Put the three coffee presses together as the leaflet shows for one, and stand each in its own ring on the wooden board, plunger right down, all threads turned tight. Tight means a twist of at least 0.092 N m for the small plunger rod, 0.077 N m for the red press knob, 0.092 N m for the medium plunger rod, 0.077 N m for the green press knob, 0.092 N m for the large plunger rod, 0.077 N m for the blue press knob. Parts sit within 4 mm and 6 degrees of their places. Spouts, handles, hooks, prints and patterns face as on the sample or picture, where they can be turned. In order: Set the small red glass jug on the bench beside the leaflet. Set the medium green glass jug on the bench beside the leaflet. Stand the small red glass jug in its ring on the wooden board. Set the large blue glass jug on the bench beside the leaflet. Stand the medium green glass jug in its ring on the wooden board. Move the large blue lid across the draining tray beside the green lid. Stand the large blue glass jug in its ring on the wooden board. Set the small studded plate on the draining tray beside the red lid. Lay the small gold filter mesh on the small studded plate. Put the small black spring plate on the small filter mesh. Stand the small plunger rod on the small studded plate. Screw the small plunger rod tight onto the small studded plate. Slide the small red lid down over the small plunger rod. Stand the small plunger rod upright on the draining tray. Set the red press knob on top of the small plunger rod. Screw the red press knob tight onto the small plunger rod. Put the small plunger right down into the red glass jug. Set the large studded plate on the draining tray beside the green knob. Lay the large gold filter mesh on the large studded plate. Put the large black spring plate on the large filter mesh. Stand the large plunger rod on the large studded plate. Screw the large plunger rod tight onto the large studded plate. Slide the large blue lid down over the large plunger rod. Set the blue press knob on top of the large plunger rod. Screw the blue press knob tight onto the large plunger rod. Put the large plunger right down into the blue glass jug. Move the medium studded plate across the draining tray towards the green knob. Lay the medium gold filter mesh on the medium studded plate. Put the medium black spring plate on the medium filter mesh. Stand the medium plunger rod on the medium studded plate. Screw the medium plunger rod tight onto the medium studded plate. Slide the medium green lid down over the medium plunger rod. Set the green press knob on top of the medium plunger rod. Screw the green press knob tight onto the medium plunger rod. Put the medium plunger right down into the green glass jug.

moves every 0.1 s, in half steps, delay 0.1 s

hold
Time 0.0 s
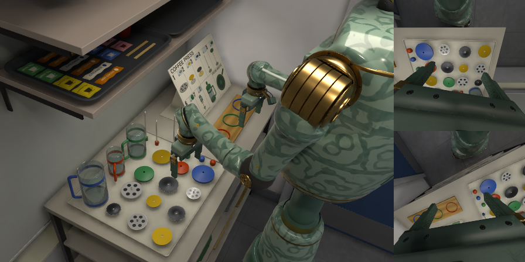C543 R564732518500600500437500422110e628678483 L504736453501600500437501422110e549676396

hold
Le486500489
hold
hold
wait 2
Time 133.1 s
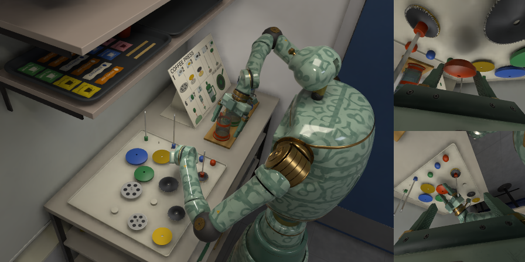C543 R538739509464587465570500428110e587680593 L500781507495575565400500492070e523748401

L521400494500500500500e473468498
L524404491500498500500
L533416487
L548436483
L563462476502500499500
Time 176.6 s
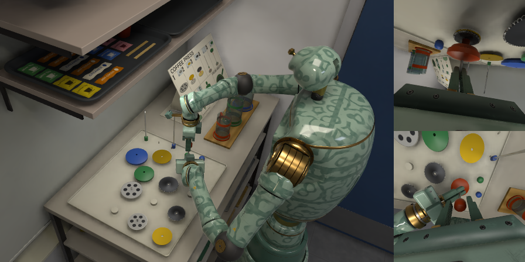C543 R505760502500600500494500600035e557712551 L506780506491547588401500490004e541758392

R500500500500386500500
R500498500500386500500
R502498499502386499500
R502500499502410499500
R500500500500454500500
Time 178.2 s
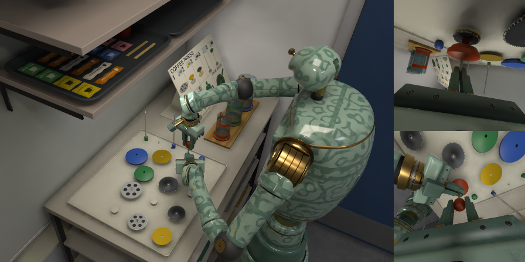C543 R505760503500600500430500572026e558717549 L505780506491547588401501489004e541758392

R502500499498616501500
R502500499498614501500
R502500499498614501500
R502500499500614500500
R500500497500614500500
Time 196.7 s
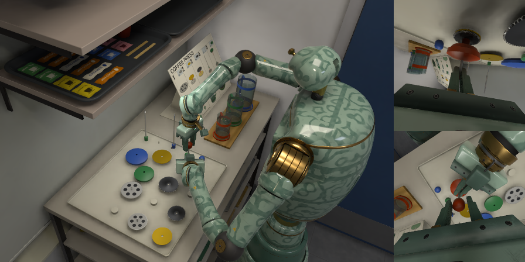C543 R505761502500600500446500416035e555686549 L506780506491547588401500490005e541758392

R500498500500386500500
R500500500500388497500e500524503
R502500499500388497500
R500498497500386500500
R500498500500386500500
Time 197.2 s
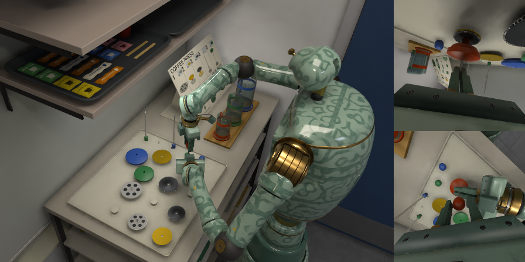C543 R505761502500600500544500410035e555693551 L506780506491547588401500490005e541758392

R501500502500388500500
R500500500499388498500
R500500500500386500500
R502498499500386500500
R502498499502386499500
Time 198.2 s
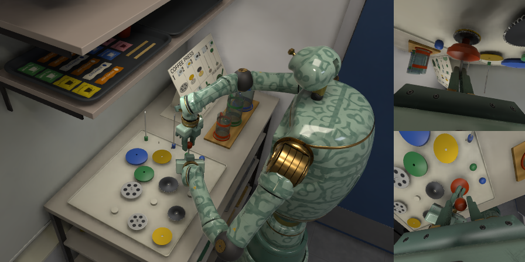C543 R505761503500600500558500582035e557709552 L506780506491547588401500490005e541758392

R502498499500388500500
R500498500500388500500
R500500500502388499500
R500500500502386499500
R500500500500386500500
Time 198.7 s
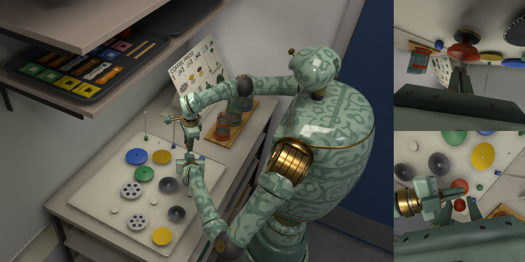C543 R505761503500600501460499591035e558715550 L506780506491547588401500490005e541758392

R502500499500388500500
R502498499502388499500
R500498500502386499500e506526482
R500498500500412500500e507532479
R500500500500456500500
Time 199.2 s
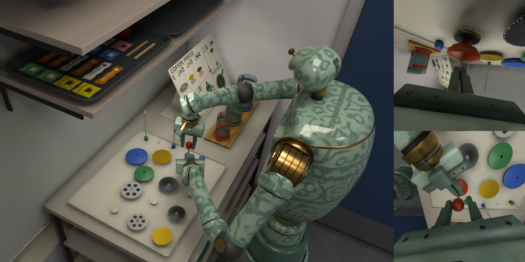C543 R505761503500600500401500514035e559721547 L505780506491547588401500490005e541758392

hold
hold
R502500499500502500486
hold
hold
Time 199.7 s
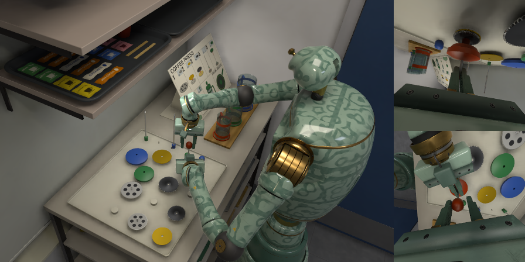C543 R505761502500600500400500503026e560724545 L505780506491547588401500489005e541758392

hold
hold
R500498503500500500493
R500498503500500500504
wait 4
L503498500500500503540
L503498500500500503540
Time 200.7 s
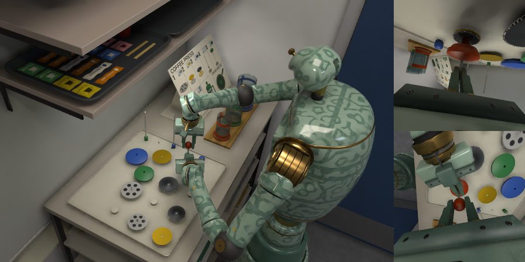C543 R505761502500600500400500503026e560724545 L505780506491547588401501489005e541758392

L504500499500500503540
L502500499501500502540
L500500500500500500540
L500500500500500500531
hold
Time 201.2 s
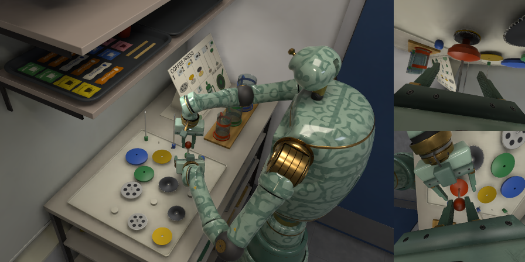C543 R505761503500600500400500503026e560724545 L505780506490547588401500489089e541758392

hold
R502494499
R502484499
R500466500
R500446500
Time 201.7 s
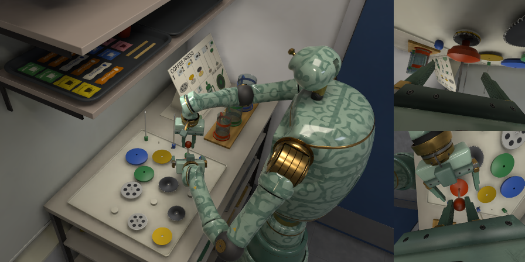C543 R505759502500600500400500503026e559723546 L506780506490547588401500489110e541758392

R502432499
R502428499
R500438500
R501456502
R503476500
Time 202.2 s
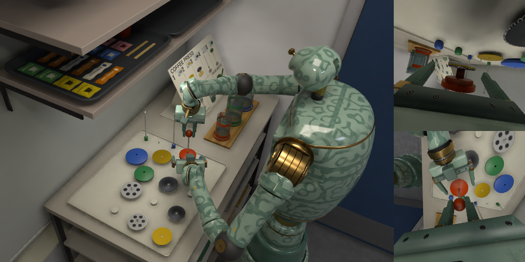C543 R505743502500600500400500503026e556710548 L506780506490547588401500489110e541758392

R502488499
hold
hold
L502498499500500500460
L502498499500500500460
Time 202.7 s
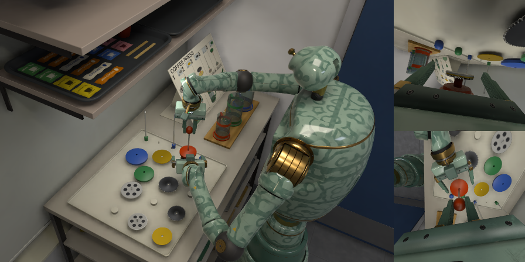C543 R505740502500600500400500503026e556707548 L506780506490547588401500489110e541758392

L500498500500500500460
L500500500500500500474
hold
hold
R500498500501500502500
hold
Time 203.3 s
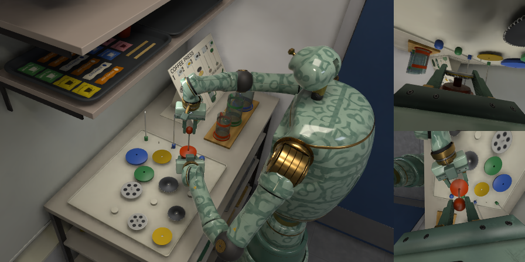C543 R505740502500600500400500503026e556707548 L505780506490547588401500489059e541758392

hold
hold
R501498502
hold
hold
R500498500
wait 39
R500498500500546503490
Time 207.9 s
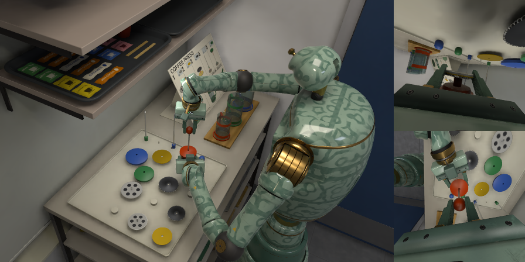C543 R505740502500600500400500503026e556707548 L505780506490547588401500489059e541758392

R500498500500592503500
R500498500500612503500e500472513 L500498500500500500500
R501500502500614503500
R503500500500616503500 L500498500
R503498500500616503500
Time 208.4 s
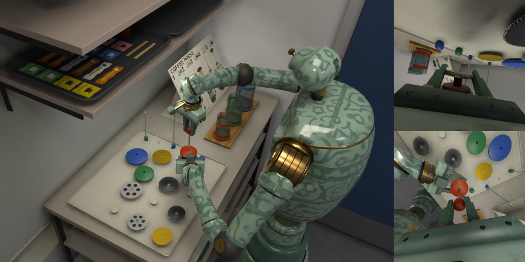C543 R505740503500600501434499575026e556702550 L506780506492547588400500491059e541758391

R502498499500614503500
R500500500498616501500
R500500500500618500500
R503500500500616500500
R503500500498614501500
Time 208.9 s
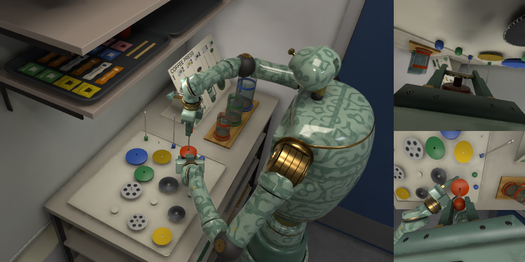C543 R505740502500600501531499595026e556692552 L506780506492547588400500490059e541758392

R503500500498616501500
R502500499500618500500
R502500499500616500500
R502500499501616502500
R501500502500616503500
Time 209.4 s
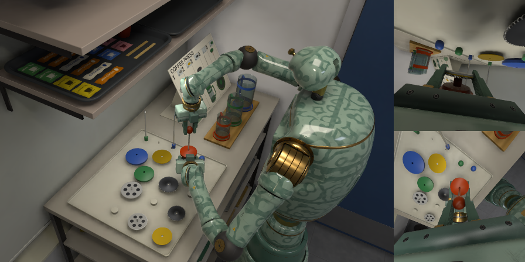C543 R505740502500600501598500522026e557682552 L506780506492547588400500491059e541758392

R503500500500614503500
R503500500501614502500
R502500499501616502500
R502500499501616502500e509460483
R503502500500616503500
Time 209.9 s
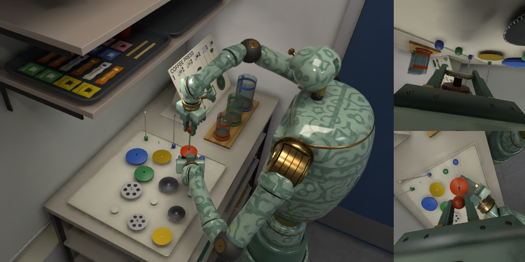C543 R505740502500600501569501428026e558673549 L506780506491547588400499491059e541758392

R503500500500618503500e505482493
R502500499498616501500e500500500
R502500499498616501500e497508502
R502500499498616501500e498504501
R502500499498616501500e498504501
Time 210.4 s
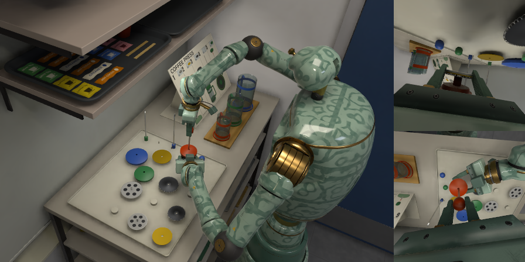C543 R505740503500600501473501404027e559669547 L506780506492547588400500491058e541758392

R500500500500616503500e500502503
R500500500500616503500
R502500499500616503500
R502500499500610503500
R500500500501570502500
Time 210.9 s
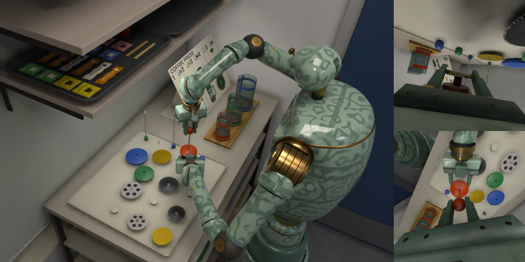C543 R505740502500600500404500473026e559667545 L506780506492547588400500490058e541757392

R501500502500530500500
hold
hold
hold
hold
hold
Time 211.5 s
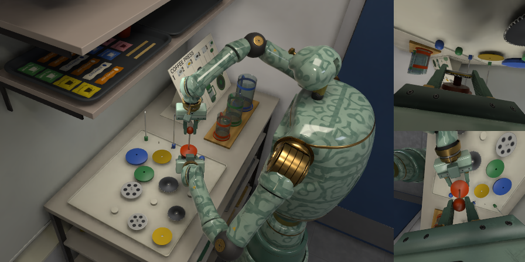C543 R505740502500600500400500494026e560664543 L506780506491547588400500490058e541757392

R500500500500500500500
R500498500500498500500
hold
hold
R503500500
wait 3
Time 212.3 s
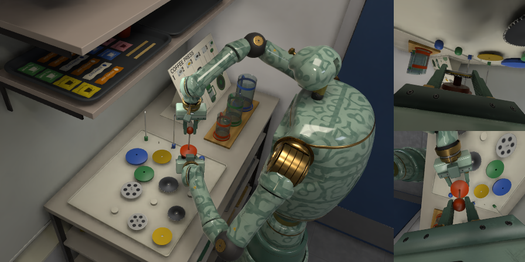C543 R505740502500600500400500493026e560665544 L506780506491547588401500490058e541758392

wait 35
L500498500500500500540
L500500500500500500540
L502500499500500500540
L502500499499500498516
hold
hold
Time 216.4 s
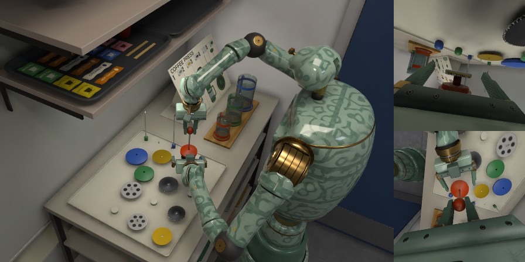C543 R505741503500600500400500493026e560665544 L505780506491547588401500490110e541758392

L502500496
L503500488
L506500475
L506502459
R504496505502496499500 L500504449
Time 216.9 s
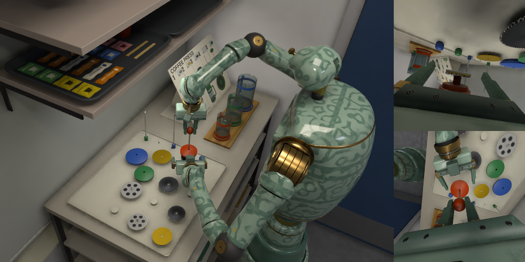C543 R505741503500600500400500493026e560665544 L506780503491548587401500490110e541757389

R511492514503492500500 L490506445497500500500e503476455
R522484531502486503500 L468506449490500500500
R535476551502478503500 L441508457482502499500
R545468567504470502500 L419508465476502499490
R551466574506466501500 L407508466473502498500
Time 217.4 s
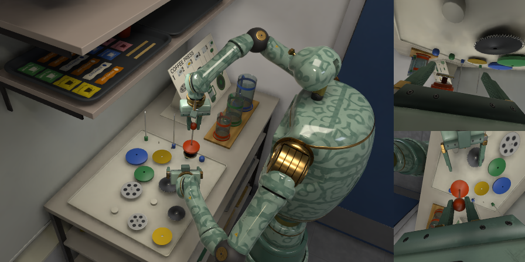C543 R509738508498600502402498483026e563661551 L499782490491553584401500490110e539749380

R554464575506464501500 L404508466472500497500
R554464575506464501500 L404506466472500497500
R552466576507466502500 L404506466472502497500
R552468576507466502500 L402506465470502498500
R553472578507464502500 L404506466472500499500
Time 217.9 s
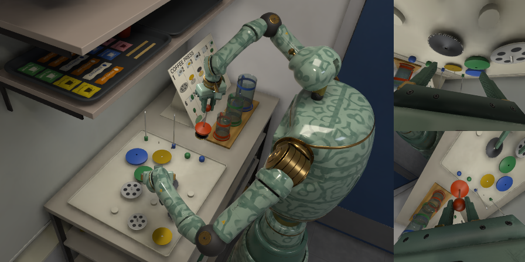C543 R523729528494600506412497453026e578655570 L474784481495572569400500492100e524741387

R555478579507464502500 L410506466472500499500
R556484578506466501500 L423506474476500499500
R557486579506466501500 L444504480482500499500
R555488579507466502500 L467502488490500500500
R554490575507466502500
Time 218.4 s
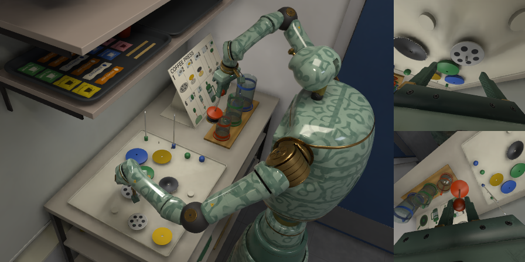C543 R537724548489599508431498427026e597656589 L453785474497586552400501493100e513735401

R548492564506470501500
R534494547504480499500
R518496529504488499500
R507498512
L499500498
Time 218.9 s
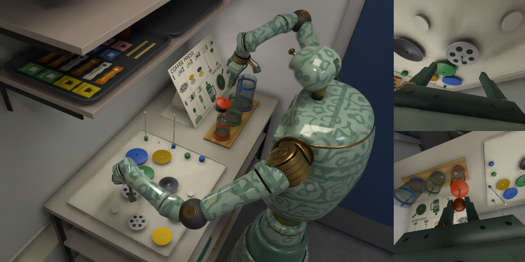C543 R547723562485598509450500414026e614662599 L451785473496586550400500493100e512734403

R502498499
hold
hold
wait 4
R505500496 L501506502
R508504494497500500500 L501514502
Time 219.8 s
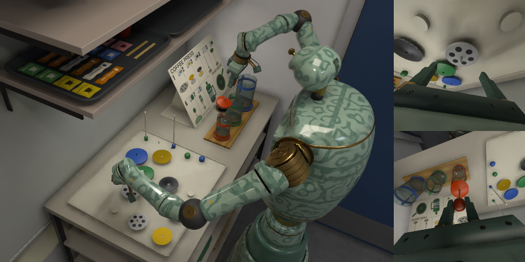C543 R547722563485598509450501413026e614662599 L451786473496586550400500493100e512734403

R513508490496500498500 L501524502
R517512486495500497500 L501528502
R514516486495500497500 L501530502
R510518490 L500530500
R506520495499500498500 L500524500
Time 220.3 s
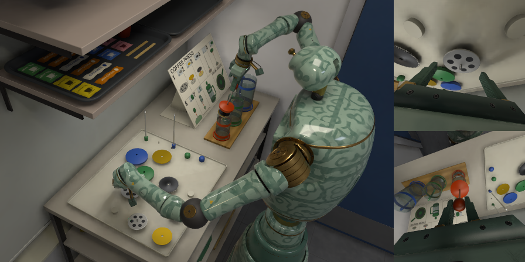C543 R550726560487599505450498413026e615664599 L451792473497586550400500493100e513736405

R503520498 L502514499497500500483
R502520499 L502506499
R500518500499500498500 L500500500500500500500
R497514502496500495500
R489508506494500492500
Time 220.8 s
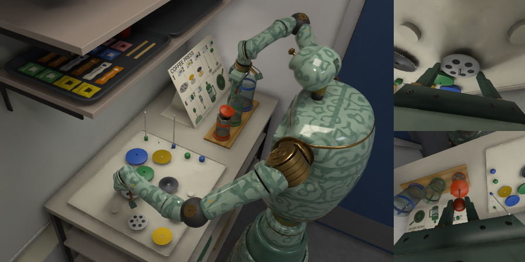C543 R551731559489599505450499413026e613666600 L451795473497587550400500493085e513737407

R483506508492498486500 L500500500500500500497
R480504510490500485500
R482508509492500486500
R485514507494500489500
R491524505497500492500 L502500499
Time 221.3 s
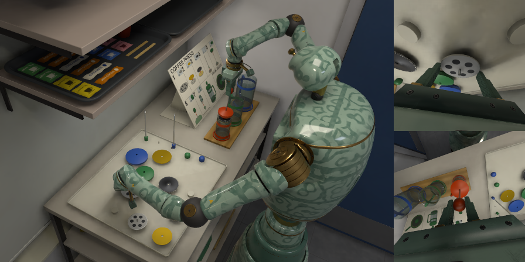C543 R546733562501600498450498413026e608668599 L451795473497587550400500493085e513737407

R497532502498500497500
R500546500
R500556500
R500564500
R500566500
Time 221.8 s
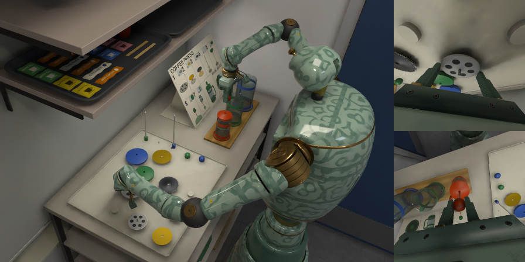C543 R545745563503600497450499413026e604673600 L451795473497587550400500493085e513737406

R500558500
R499546498
R499532498
R500522500
R502514499
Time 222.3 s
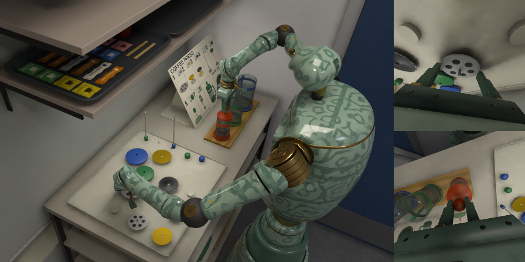C543 R545758563503600497450499413026e601680600 L451795473497587550400500493085e513737406

R502508499
hold
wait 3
L498502501
hold
hold
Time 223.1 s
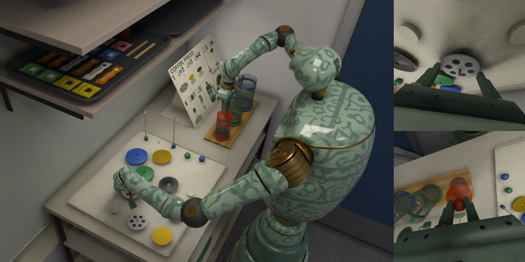C543 R545758563503600497450499413026e601681601 L451795473497587550400500493085e513737407

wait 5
R501508502 L500492500
L500482500
R502508503 L507468505
R502508503500500500520 L517462512
L543468525500498500500
